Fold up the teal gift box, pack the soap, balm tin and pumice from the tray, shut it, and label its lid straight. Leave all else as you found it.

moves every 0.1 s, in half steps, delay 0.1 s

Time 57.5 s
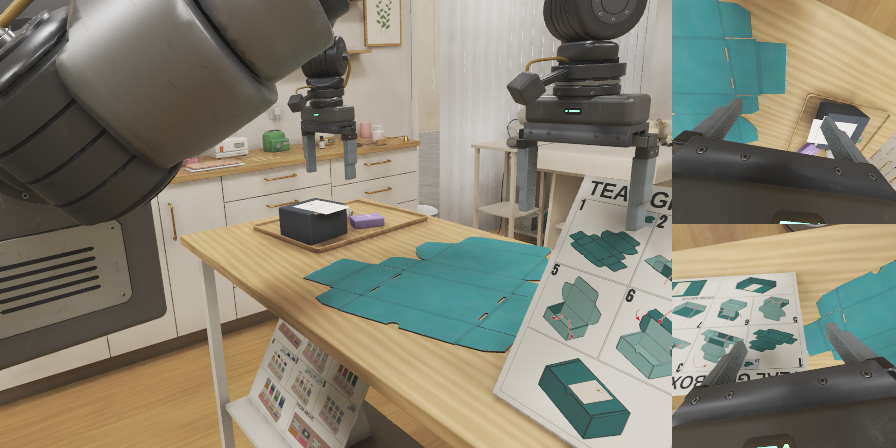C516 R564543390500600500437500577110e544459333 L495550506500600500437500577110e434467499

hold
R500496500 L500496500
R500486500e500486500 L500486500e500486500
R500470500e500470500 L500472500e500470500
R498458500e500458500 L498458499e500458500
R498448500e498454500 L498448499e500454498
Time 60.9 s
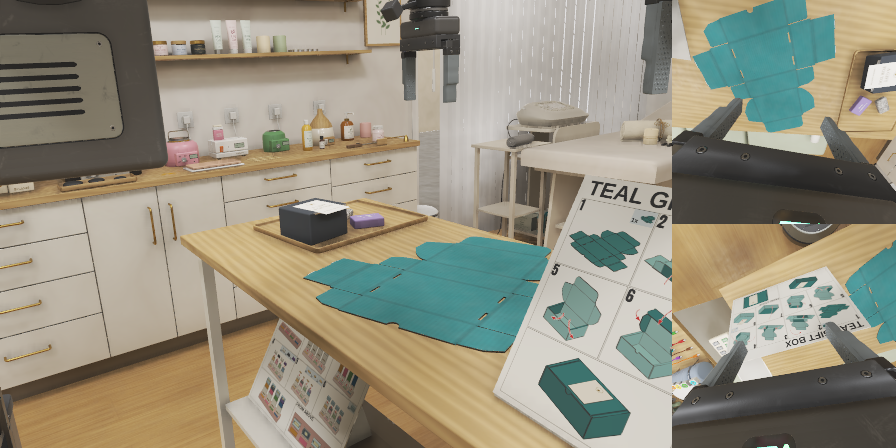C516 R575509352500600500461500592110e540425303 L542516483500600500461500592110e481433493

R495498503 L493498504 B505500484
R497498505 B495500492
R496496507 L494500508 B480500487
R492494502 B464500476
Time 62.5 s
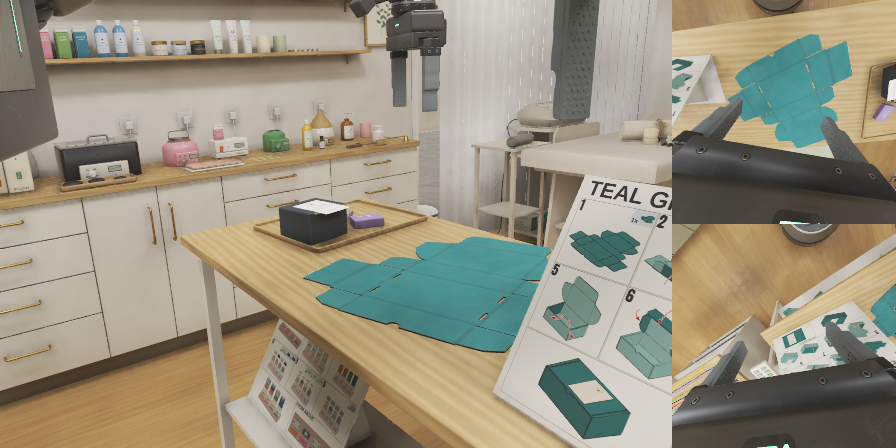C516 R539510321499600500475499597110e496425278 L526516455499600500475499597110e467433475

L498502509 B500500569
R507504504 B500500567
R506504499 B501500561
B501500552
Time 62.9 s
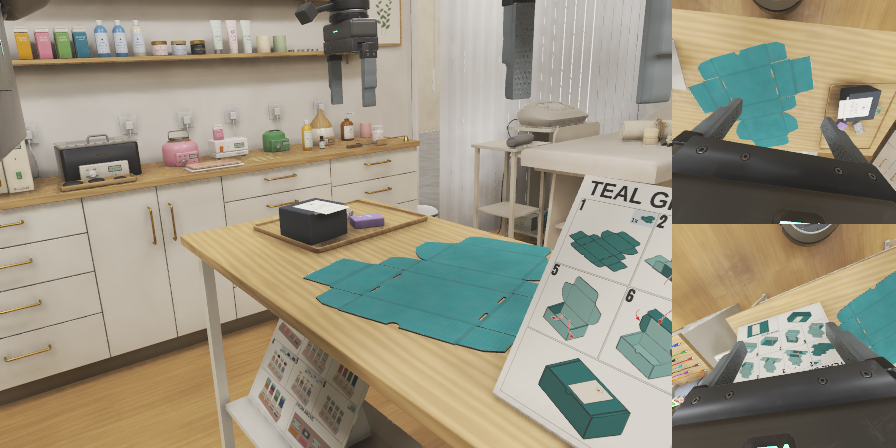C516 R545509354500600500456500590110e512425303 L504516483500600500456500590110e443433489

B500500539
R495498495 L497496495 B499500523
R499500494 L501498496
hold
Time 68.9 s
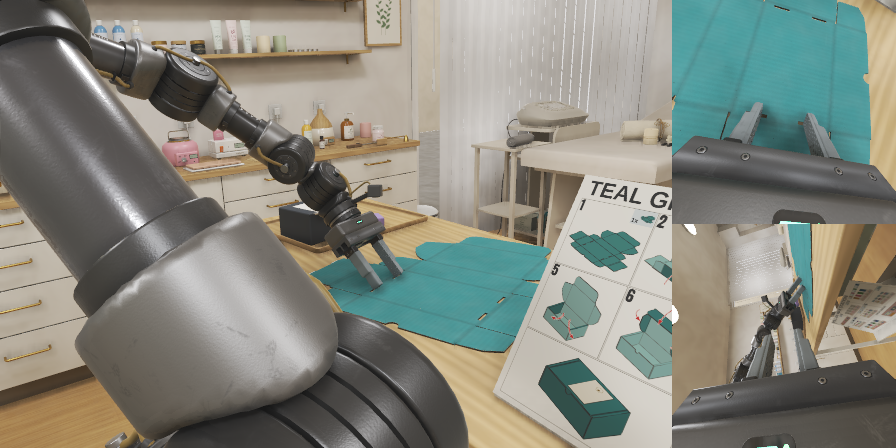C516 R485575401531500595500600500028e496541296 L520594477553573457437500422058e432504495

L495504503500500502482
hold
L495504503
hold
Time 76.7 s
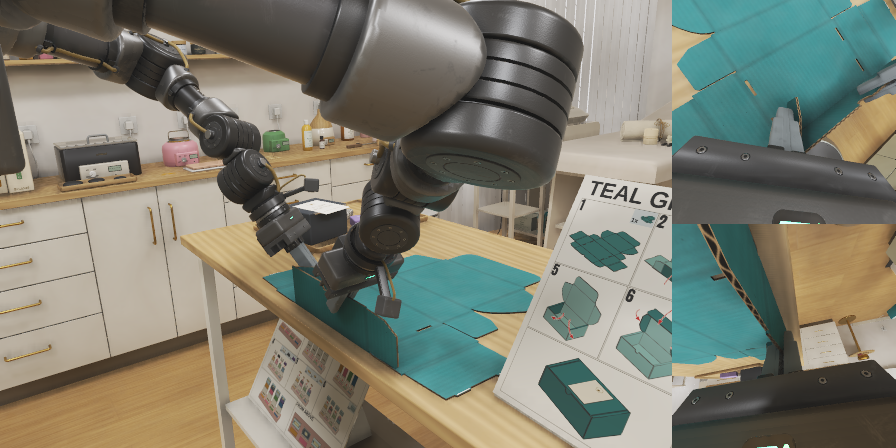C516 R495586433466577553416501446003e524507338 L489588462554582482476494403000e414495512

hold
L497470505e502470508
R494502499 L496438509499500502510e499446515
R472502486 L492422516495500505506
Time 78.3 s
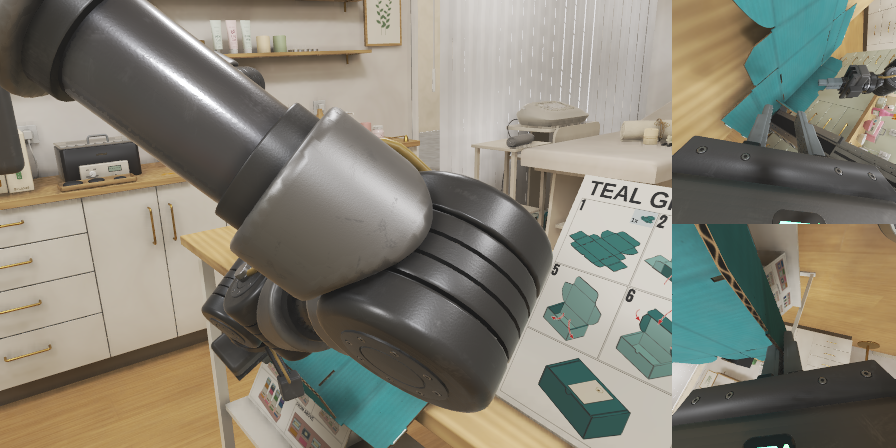C516 R470597418497568574427549452003e510532315 L467567480511576436480438424032e404478521

R496548493521500468500 L536544530495502505500
R499530496513500478500 L528532516
R501512498
R500502500502502500500 L500502502
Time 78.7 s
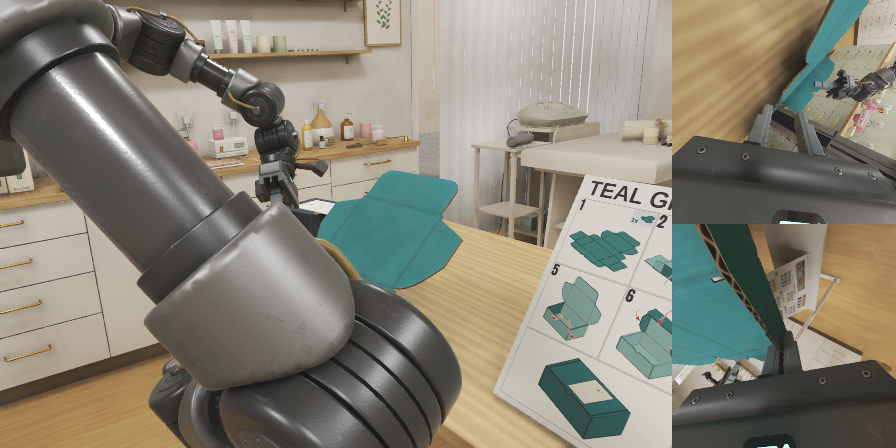C516 R469606416510556582440569460003e497544311 L472574486506572431482433428032e415484515

hold
hold
hold
hold
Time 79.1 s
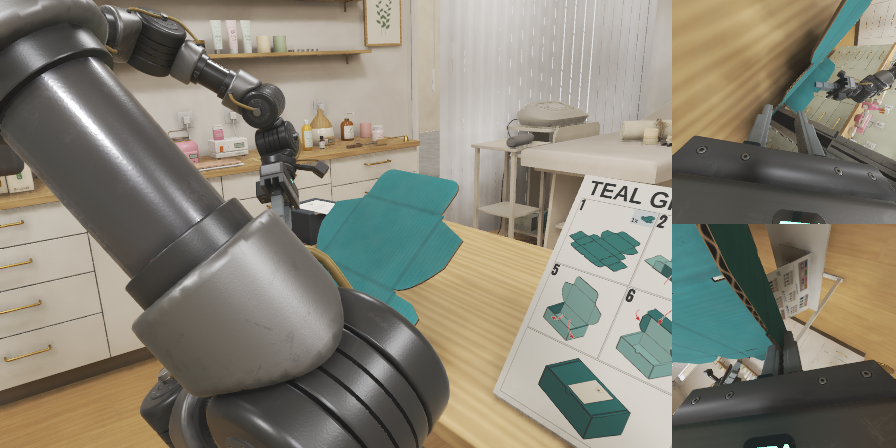C516 R469606416511555583440570461003e497544311 L472574486506572431482433428032e415484515

L512522474504500493500
L521540452509500487500
L520540446507500488500
L513524458503500495496
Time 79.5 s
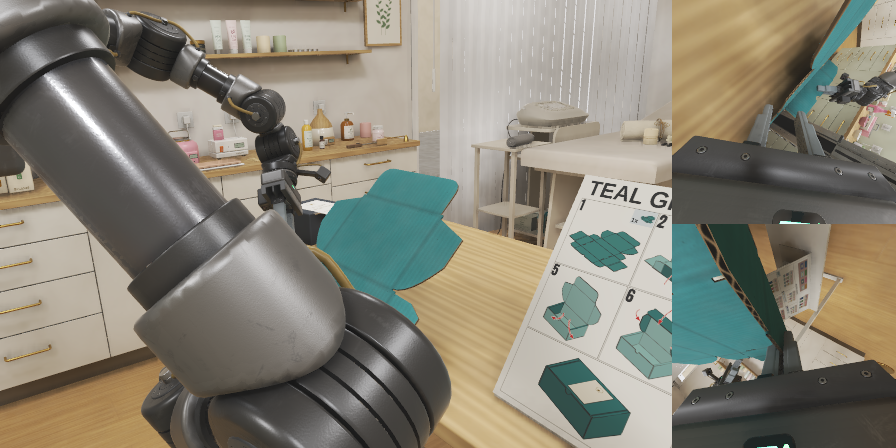C516 R469606416511556582440570461003e497544311 L473577483508573432480435427032e415487514

L505514462
L501508461500500500490
L497504460
L493500463
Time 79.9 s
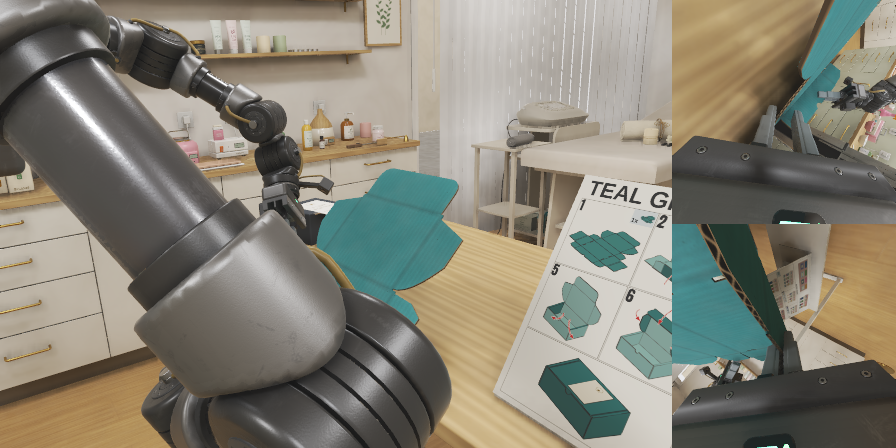C516 R469606416511556582440570461003e497544311 L476582473510575434478437425022e415490513

L494500475
L498500490
hold
L500500500500500500478
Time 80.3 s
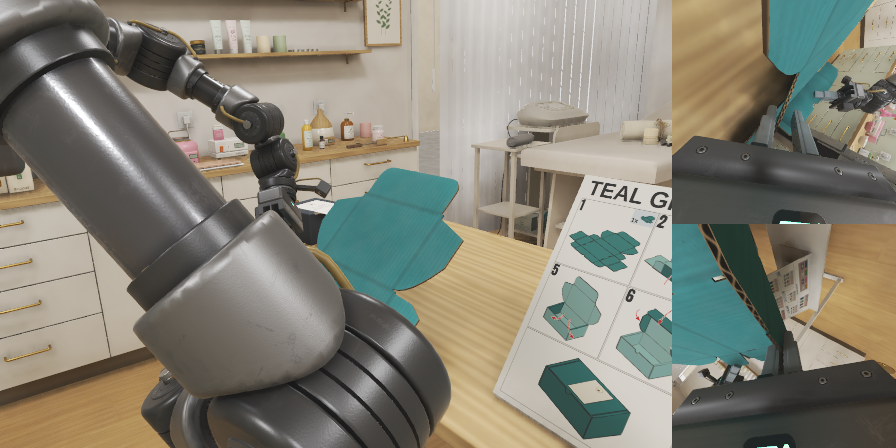C516 R469606416511555582439570461003e497544311 L475582467511575434477438425022e414491514

L500500500
hold
hold
hold
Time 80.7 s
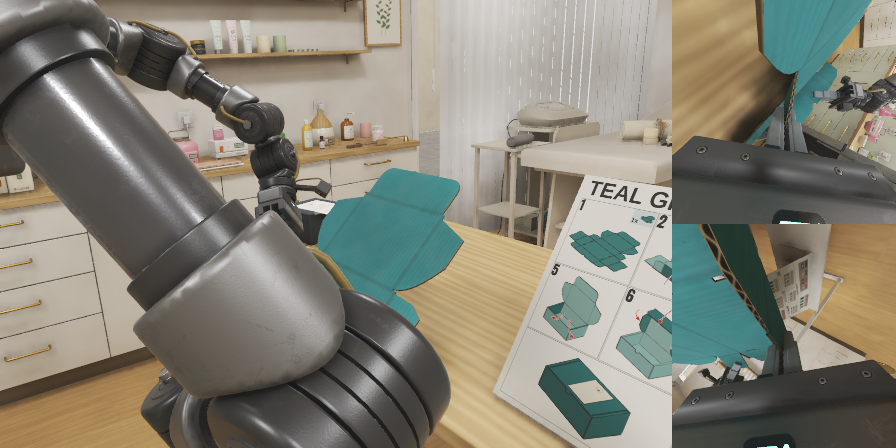C516 R469606416511555583439570462003e497544311 L475582467511574434477437425003e414491514

hold
L500502502502498500500
R500494502496498507500 L502500501510492500500
R500486500491498513500 L502498500520484497500
R502478500489500515500 L504496499526480496500
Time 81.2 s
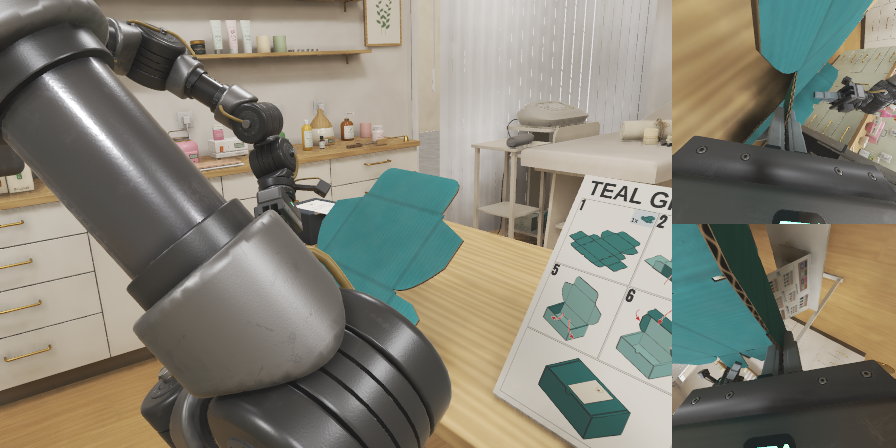C516 R469605416510556582439568461003e497544311 L474582467512576436479439424002e413490514

R502476501489500515500 L506494499526480496500
R503476503490500517500 L508494498524480496500e495482505
R503476503490500519500 L507496496523480494500e499484504
R505474503490500519500 L507498496523480494500
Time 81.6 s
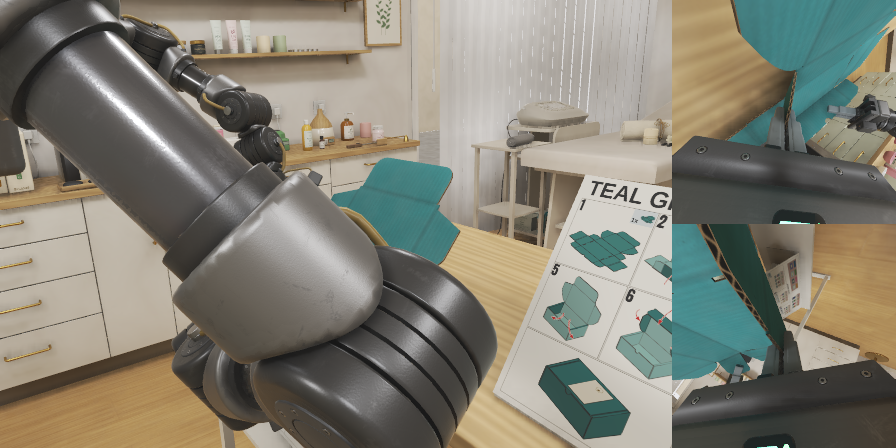C516 R469601416504563577432558456003e504538312 L475581467523585453490454412002e410487517

R505474503490498517500 L507498496523480494500
R508474506490498517500 L510498498521480493500
R508478506490498517500 L508502498521478493500
R510476508490500517500 L510504498521478493500
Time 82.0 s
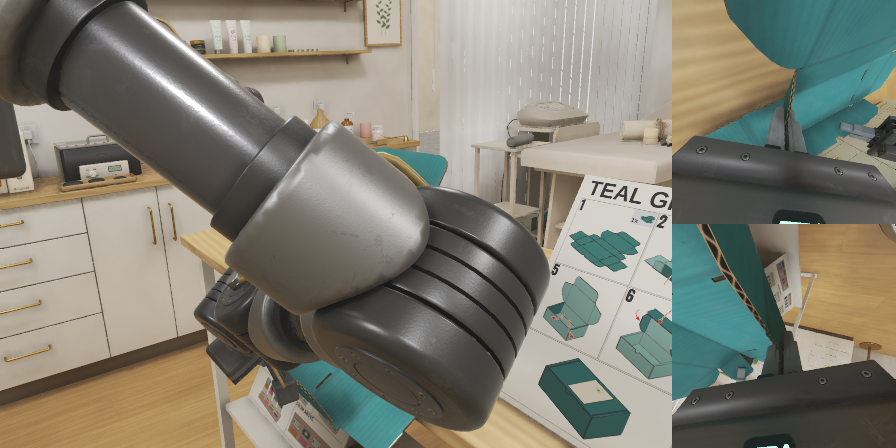C516 R470596417496569572425546452003e511531315 L477580466532590471502469405002e411486517

R513478509490500517500e531456527 L512506499521478493500
R513480509490500517500e527458528 L512508499519478493500
R515480511490500517500e525460527 L512508499519478493500
R515482511490500517500e523464525 L513510501516486490500
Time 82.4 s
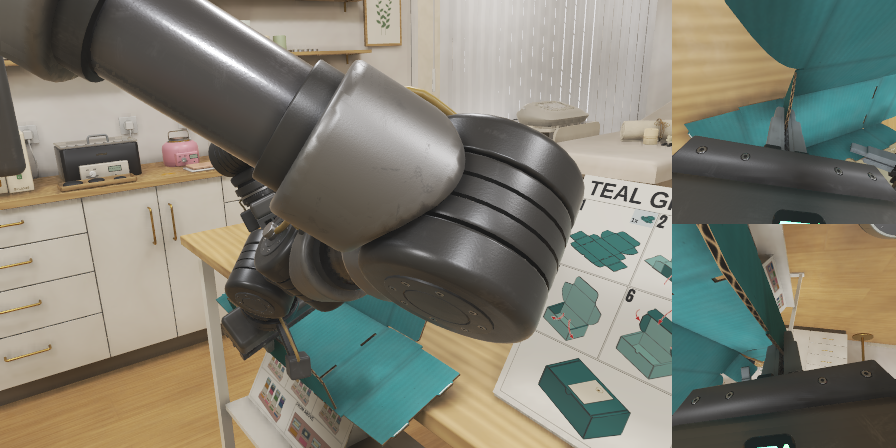C516 R472592418488573567421534449003e517522321 L479581466540591488516481403002e416487514

R517482512490500517500 L511512504514492488500
R518484514490500517500 L512516507511498487500
R518486514490500517500 L512516507509500487500
R520488516490500517500 L512518507509502486500
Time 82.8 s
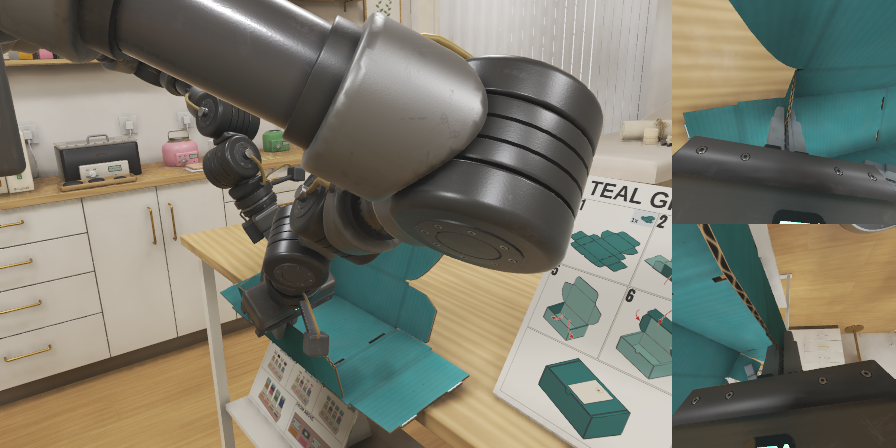C516 R476588421477576560417518446003e522515326 L482584467548588503525490404002e418490511

R520490516490500517500 L512518507509502486500
R520492516491500514500 L512518507511502485500
R520494516493502512500 L512518507512502483500
R520496514 L512518505515502476500
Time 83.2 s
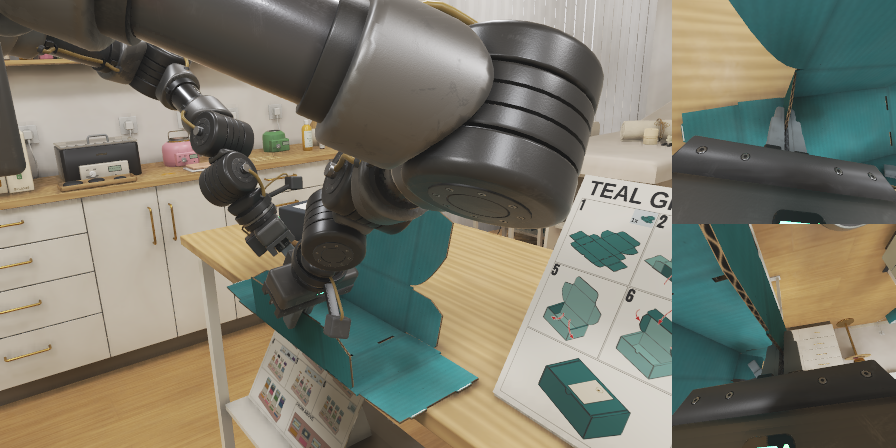C516 R480586423469577555417505445003e524511331 L484587468555583507524493403002e416496511

R517500512 L509514504518500473500
R510500508 L502510501517500477500
L500508500511500485500e498526490
L498506500506502492500e495518495
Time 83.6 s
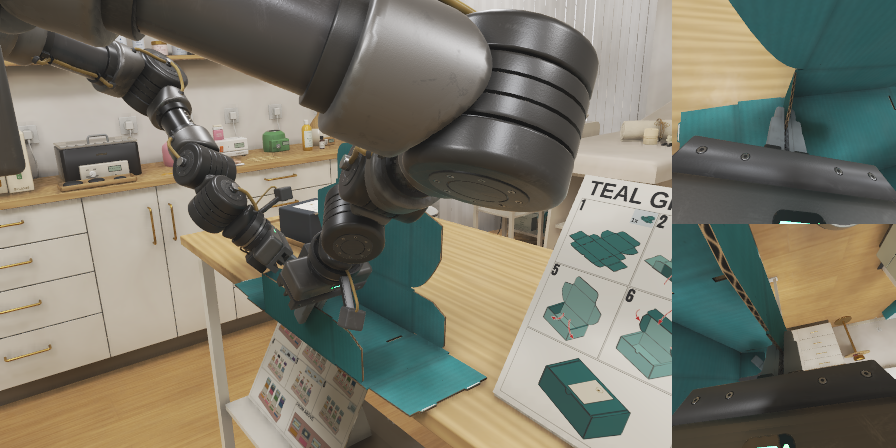C516 R484586425465578553416500445003e524509333 L487590470569570517523500403002e413503510

hold
hold
hold
R500500502500500502519
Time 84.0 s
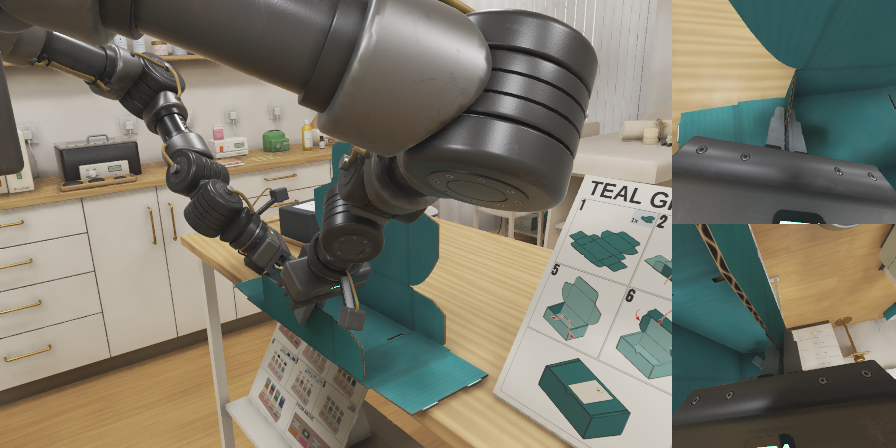C516 R484586425466578553416501445003e524509333 L486590470571568517523501403002e412504510

hold
R500500502
hold
hold
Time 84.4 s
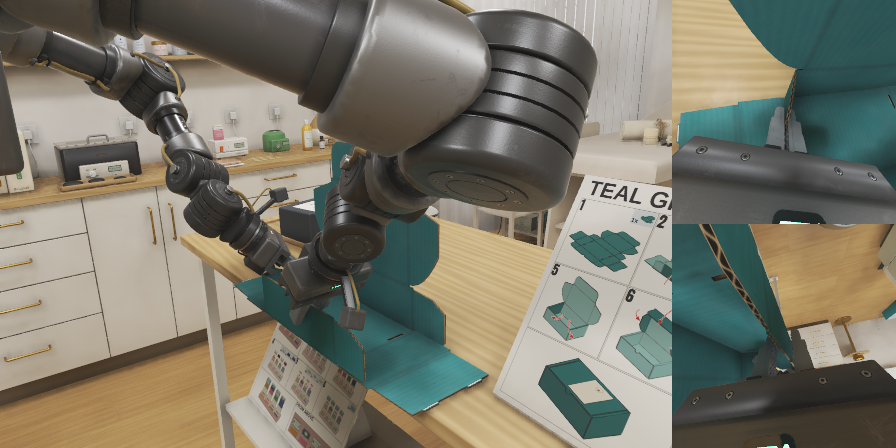C516 R484586426465577553416500445022e524509333 L486590470571568517523501403002e412505510

hold
R500476500
R500434500500500498500
R504414493507486486509e524438490
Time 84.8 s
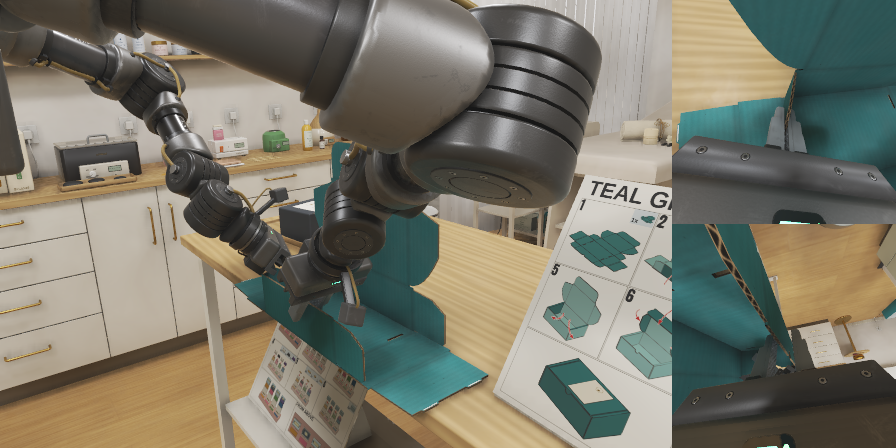C516 R484582426465577553416500445022e524509333 L486590470571568517523501403002e412505510

R510430481517466469500
R515458468526450455519
R516478463529442448500
R516486463530438445510
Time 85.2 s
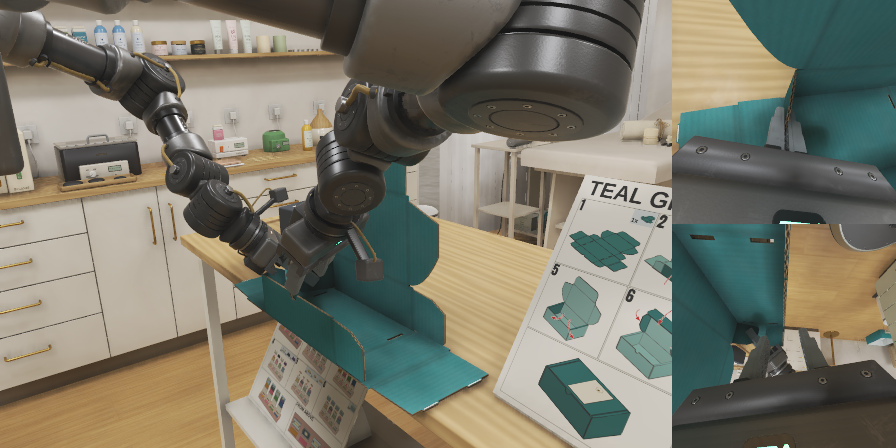C516 R486570421471578555436527428041e528498328 L486590470571568517523501403002e412505510

R514490464530438445500
R514490464532438445509 L500510500
R516490463532440445500
R518492465532438443510e496490441
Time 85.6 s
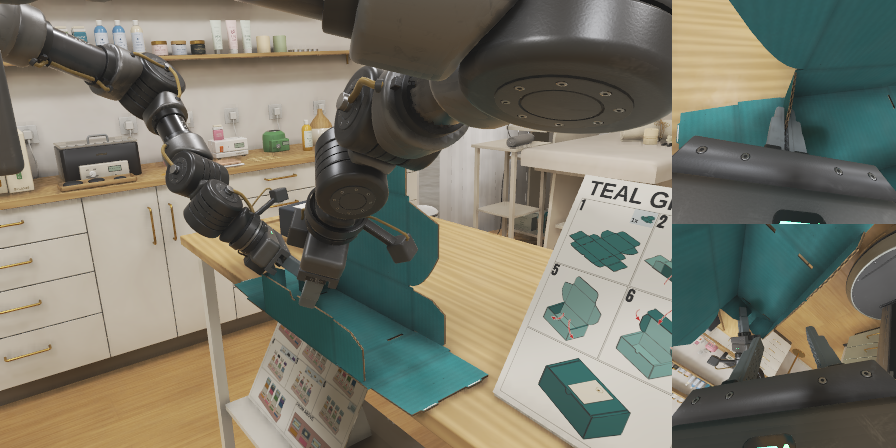C516 R488568414475576560481557420060e529496318 L486590470571568517523501403002e412505510

R523494468527440442500
R530498472524440439509
R538504477522442435500
R540506480519442434510
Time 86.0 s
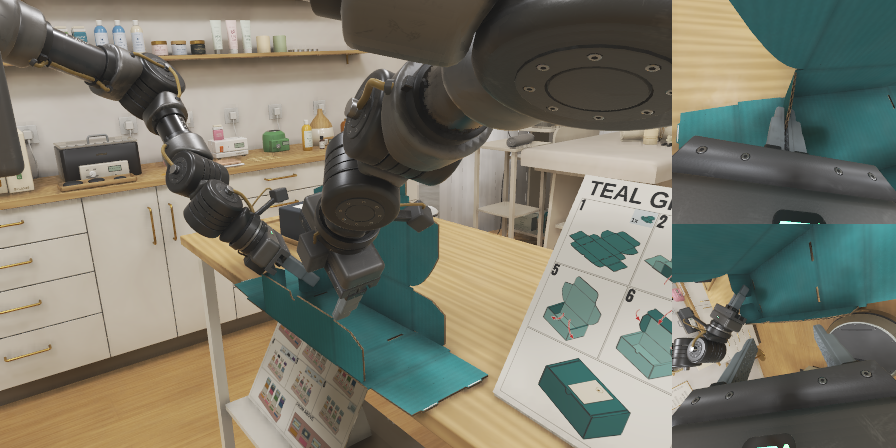C516 R494566406480573565547565441079e528494307 L486590470571568517523501403002e412505510

R543506482519444434500
R545506481519444434510e492494465
R542506480519442434500e492492465
R542506480519442434509e490494467
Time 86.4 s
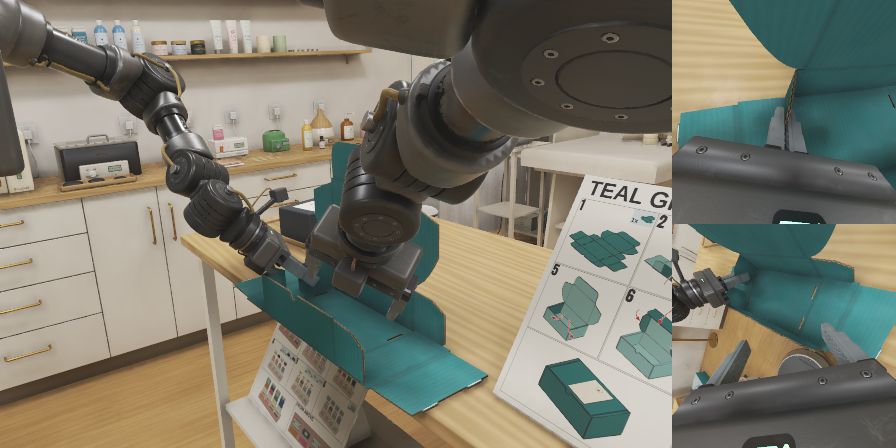C516 R503567402488572569590537477099e526493299 L486590470571568517523501403002e412505510

R543506482520444436500
R534524486517456449500
R517556492508476473500
R502582500
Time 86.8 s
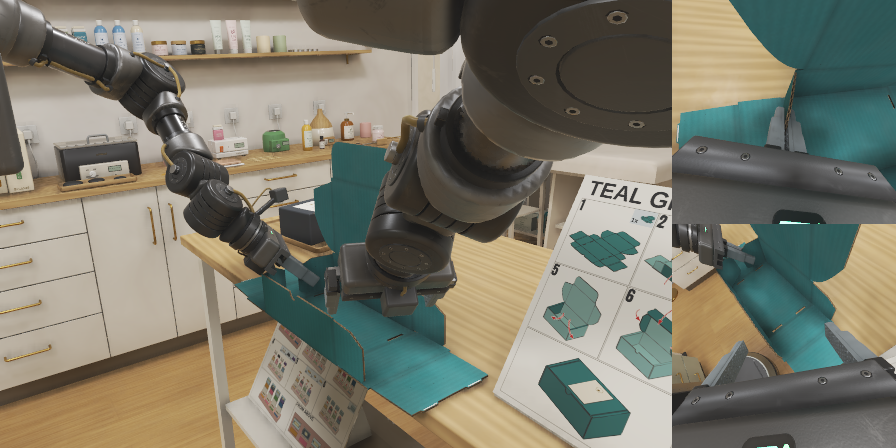C516 R510570399491568573599502511108e524493293 L486590470571568517523501403002e412505510

R499590502
R509572510500500500500
R526536523502498500500
R539508534
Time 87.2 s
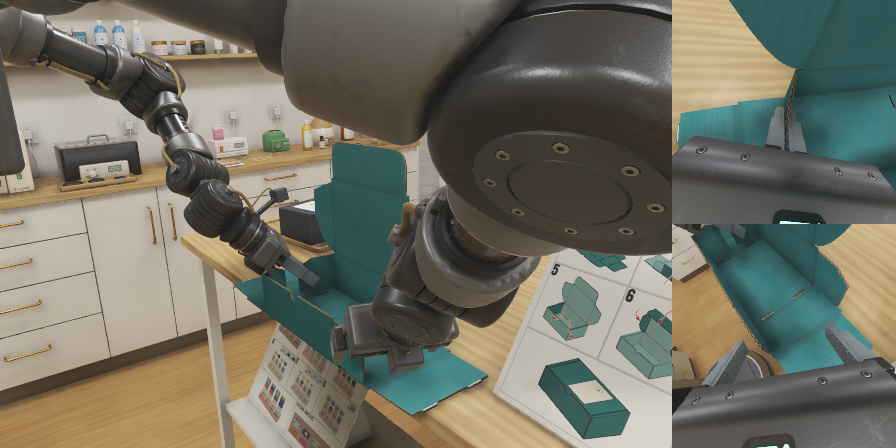C516 R511587400490567573599498515108e522503297 L486590470571568517523501403002e412504510

R542500537500498500500
R539498542498502500500e513496544
R536498547498508499500e513494546
R521500546500498500495e511496545
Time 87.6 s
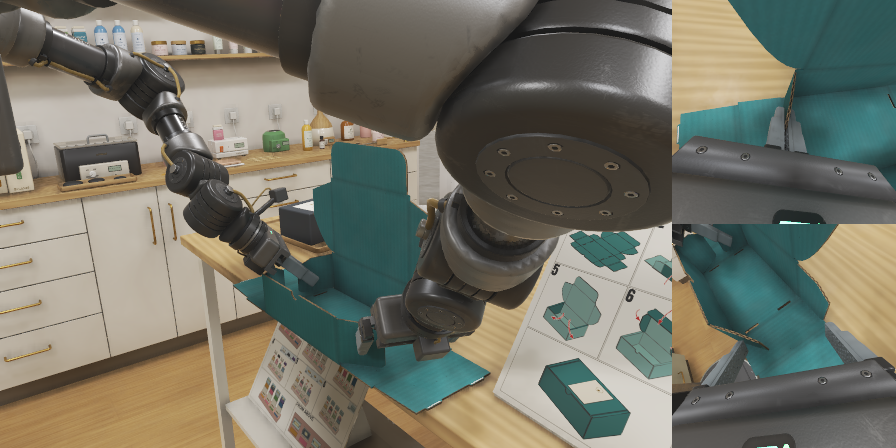C516 R519587408490567573599499515109e524503305 L486590470571568518524501403002e412505510

R503500538504472501500e509498545
R487500522506466501469
R475500506504480499500
R467502498500490498460
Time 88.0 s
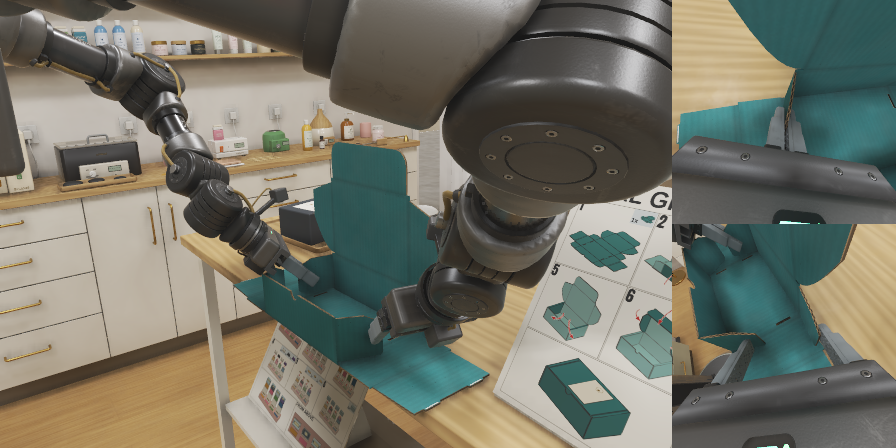C516 R519587414479565573595498530083e526503313 L486590470571568517523501403002e412505511

R463500501497488495500
R464500513494478493475
R468500528489468490500
R469502540485472487507
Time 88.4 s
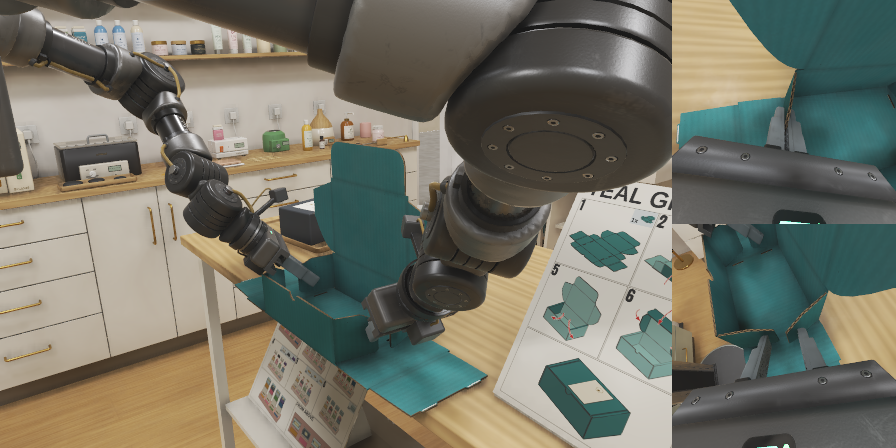C516 R512587415473568568591495541039e527502316 L486590470571568517523501403002e412504511

R470500548480484486500
R473500541481496488530
R479500534483500490500
R485500524488502493539
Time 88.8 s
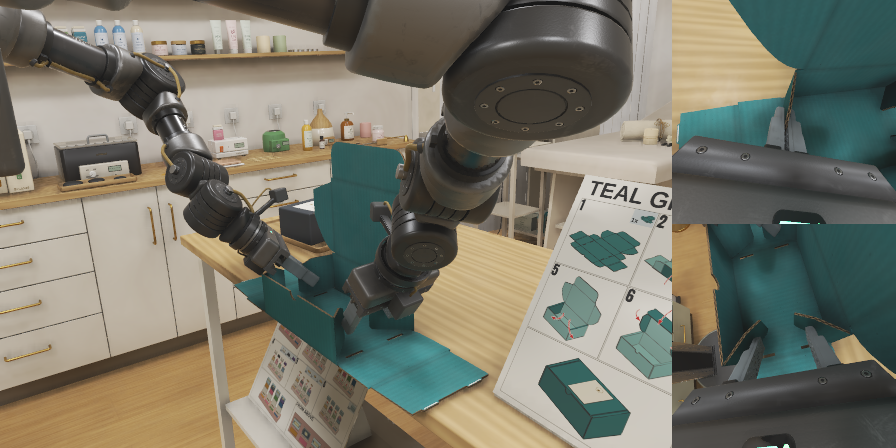C516 R506587423473579556586493551066e529497331 L486590470571568517523500403002e412505511

R490500519
R493500512
hold
R499502502
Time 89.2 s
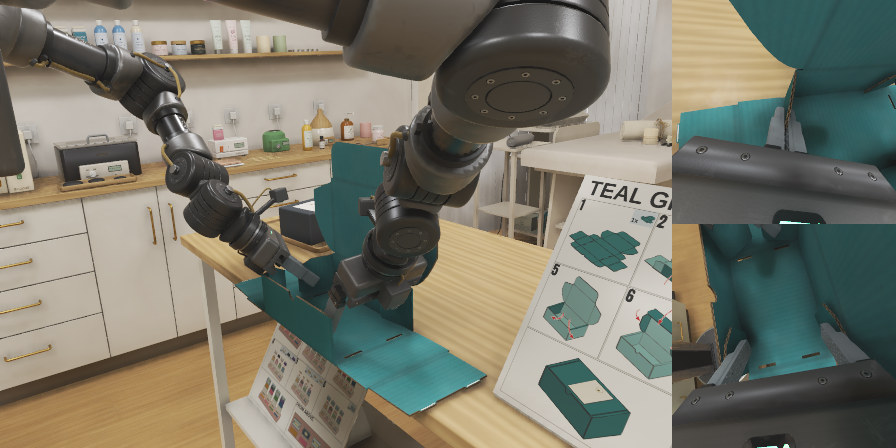C516 R504587426476581553586493550098e528496337 L486590470571568517522500403002e412504511

hold
hold
R505500495500500502490
R511500485503500503490
R517502475505500503490
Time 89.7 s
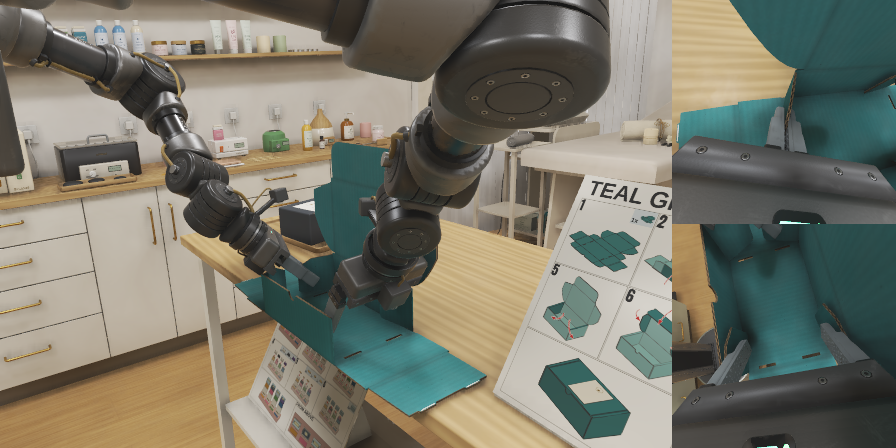C516 R505587426475581553586494550098e528496337 L486590470571568517523500403002e412505511

R521502468509500504500
R529500456512498507500
R537498438515498511500
R541496422514500509500e498498414
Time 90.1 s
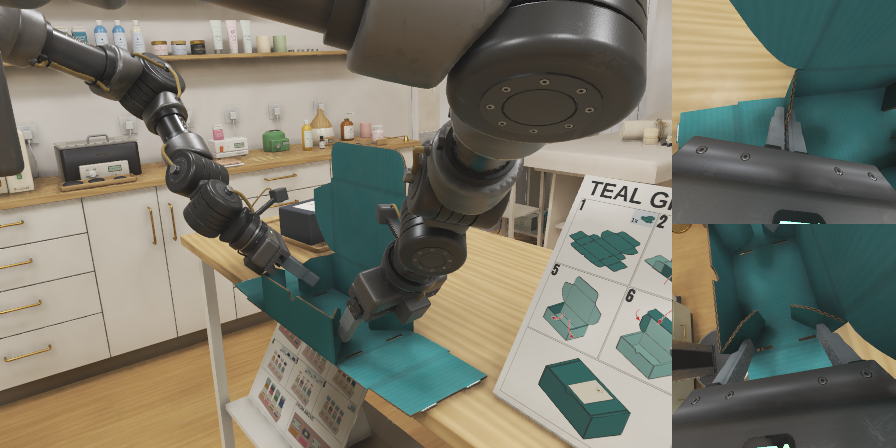C516 R509587418471576558586494551088e529497328 L486590470571568517523501403002e412505510

R536496419513506509460e496492415
R518494438510520516500e489504418
R498498459508536527460
R488500474507546531468
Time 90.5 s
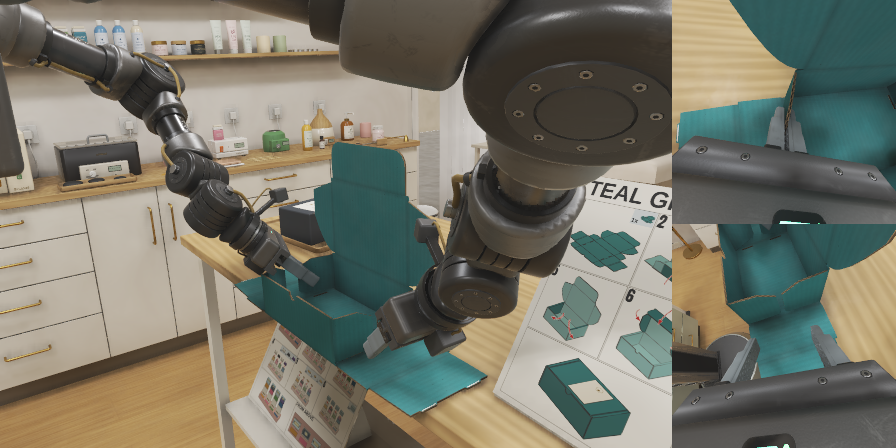C516 R515586404470569566589496545073e528497310 L486590470571568517523501403002e412505511

R484500483507550531475
R483498488508550533500
R481500488508550533493
R482502486508550533500
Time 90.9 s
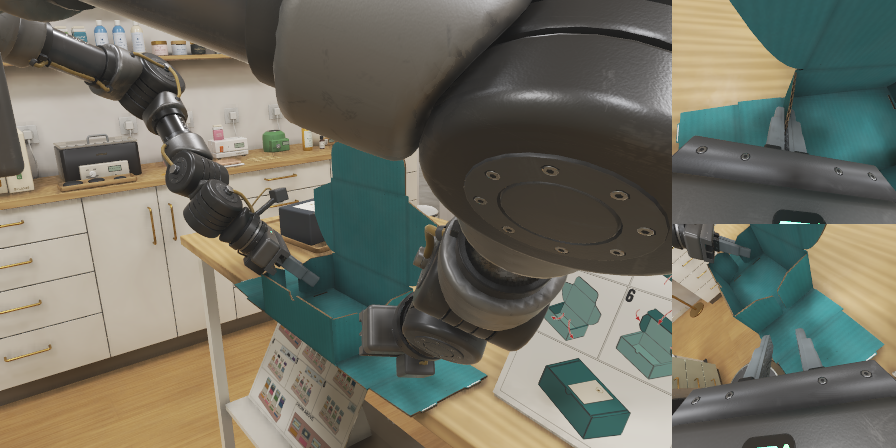C516 R511585399482558579598519508027e522504296 L486590470571568517523501403002e412505511

R482502486508552533494
R484500485507550531500
R484502485507550531493
R484504485507550531500
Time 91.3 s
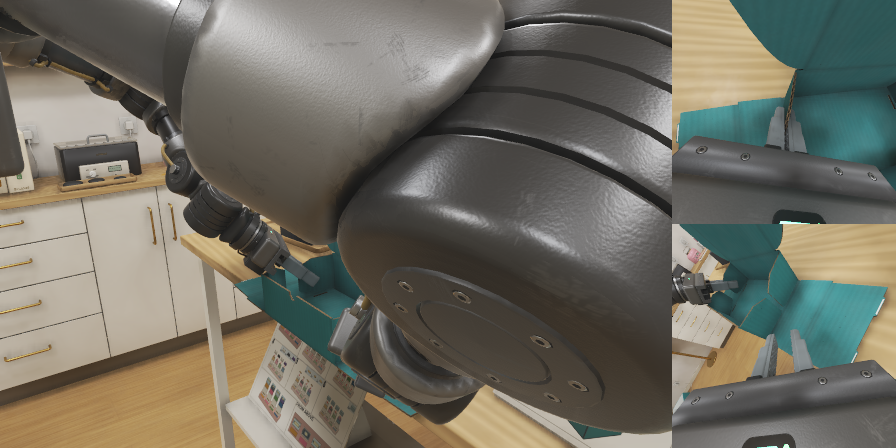C516 R508586396500551586588541475014e515511287 L486590470571568517523501403002e412505511

R484504483508550533495e469532481
R483502481507550531500e470532485
R484506483507550531494
R481520490507548529500
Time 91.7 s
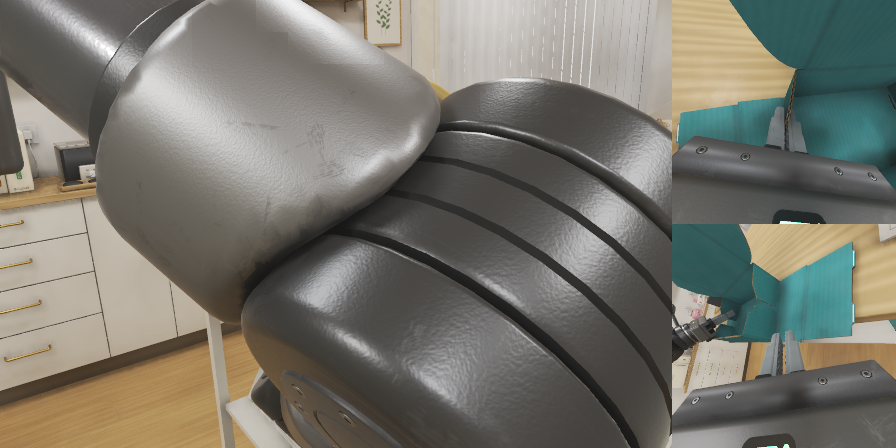C516 R504586392519549585562561451000e508518283 L486590470571568517523501403002e412504510

R479540499506540525500
R477570514504524516500
R477584526501510506500
R485562522
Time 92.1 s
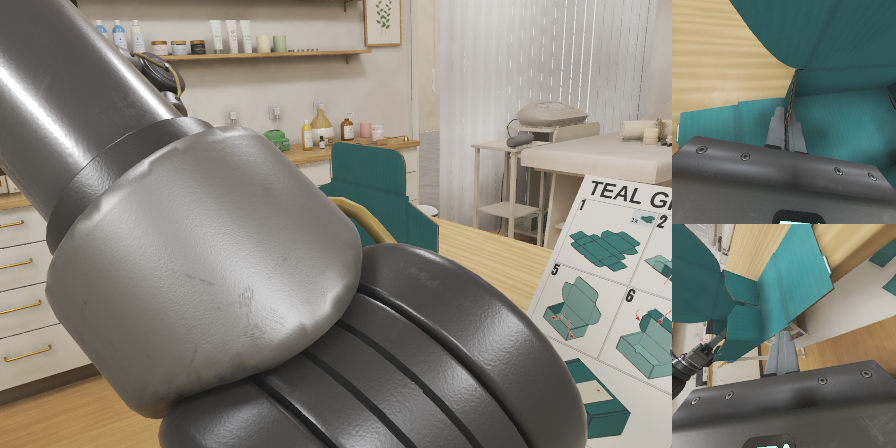C516 R500596393531550581539571441000e501529285 L486590470571568517523501403002e412505510

hold
R500504502
hold
hold
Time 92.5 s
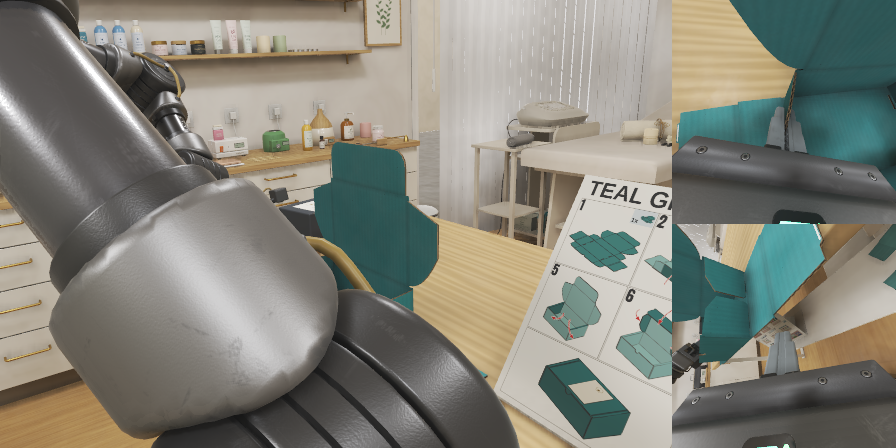C516 R498602395532550581538571441000e498535289 L486590470571568517523501403002e412505510

hold
hold
R502500501
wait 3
R512502516502500500500
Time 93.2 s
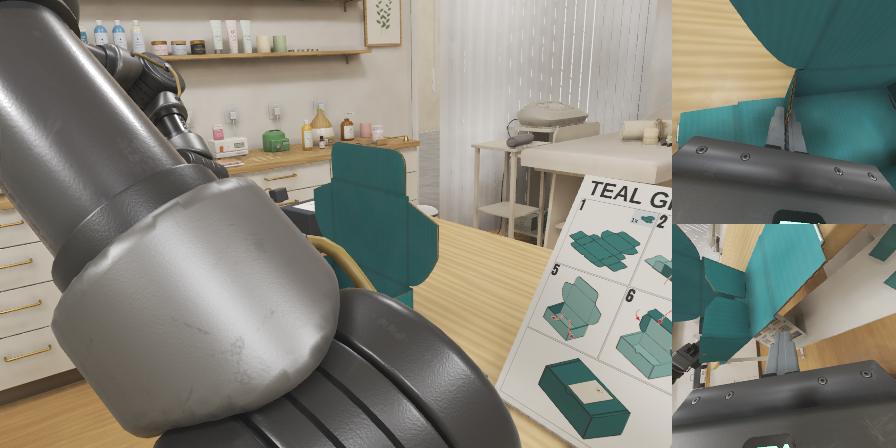C516 R498602395532550581539571441000e498535289 L486590470571568517523501403002e412505510

R523502527501500498500e512504526
R526498531501500498500e514500525
R522490524501500498500e512496516
R513480511
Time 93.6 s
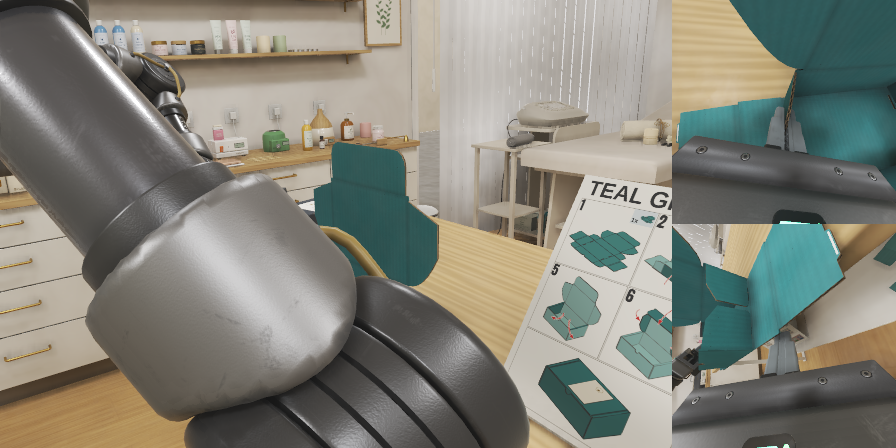C516 R502602400533548581539571442000e500536293 L486590470571568517523501403002e412505510

R506472501
R504466499
R502466501
R499466504
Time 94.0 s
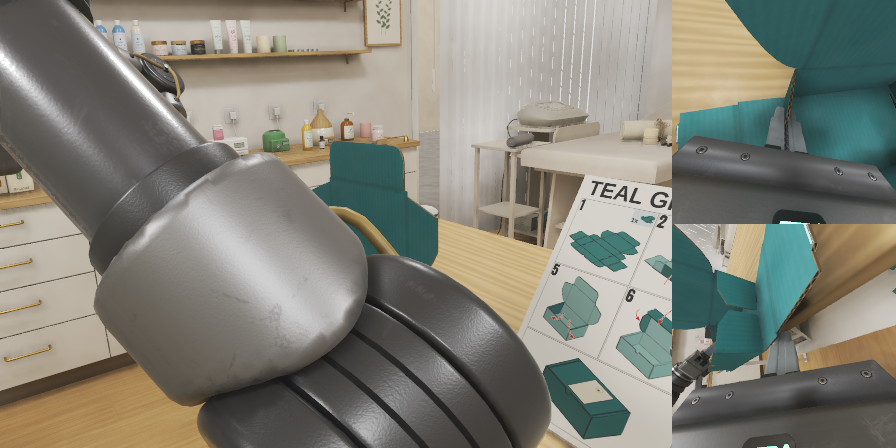C516 R503597400533548581540571442000e501533292 L486590470571568517524499403002e412505511

R496466509502500501500
R499464513508496508500
R504462516515490519500
R504462518521486526500
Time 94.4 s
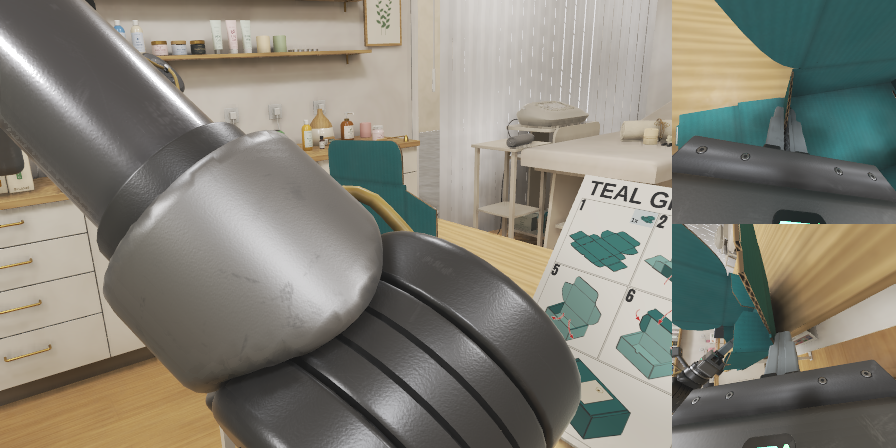C516 R503589402529547583538575445000e503531291 L486590470572568516523499403004e412505511

R503466520521484528500
R500472525523480529500
R498478527526476531500
R497484530530474532500e514496523
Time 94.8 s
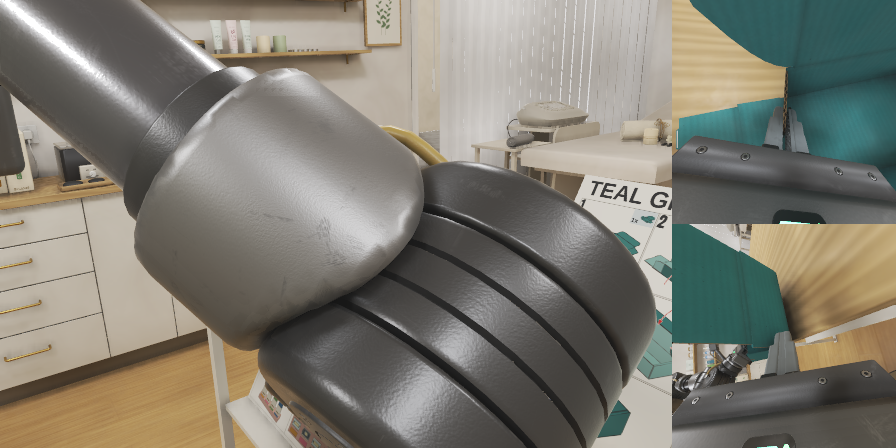C516 R503583406513539591529587459000e508524290 L486590470572568516523499403006e412505511

R495486530527476528511
R495488522516484517500
R497488513503492505522
R498488509496496499500 L500506498
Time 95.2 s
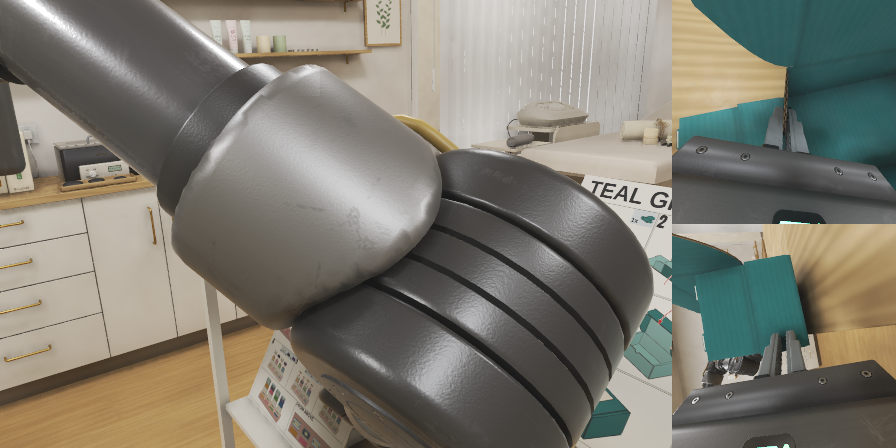C516 R503580411492523597516596478008e510524294 L486590470571568517523500403006e412505510

R496486509495498497512
R496488509495498497500
R496486509495498497512
R496486509495498495500
